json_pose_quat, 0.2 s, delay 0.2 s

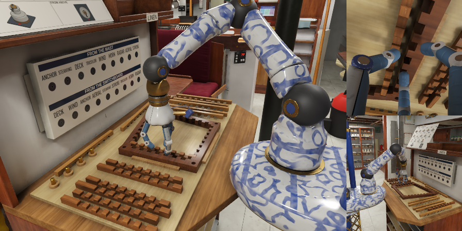R 447 80 64, -2 -3 -100, 24 97 -3, 42, tips 0 -16 147, 31 17 147, -31 17 147. Base. Camera 143 677 487, 37 -83 -43, -92 -39 -2
{"arm": {"position": [0.447, 0.080, 0.064], "rotation": [0.009, -0.120, -0.993, 0.014], "gripper": 0.042, "thumb": [0.000, -0.016, 0.147], "index": [0.031, 0.017, 0.147], "middle": [-0.031, 0.017, 0.147]}, "base": [0.000, 0.000, 0.000]}

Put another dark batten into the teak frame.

{"arm": {"position": [0.449, 0.132, 0.073], "rotation": [0.013, -0.415, -0.910, 0.005], "index": [0.030, 0.018, 0.147]}}
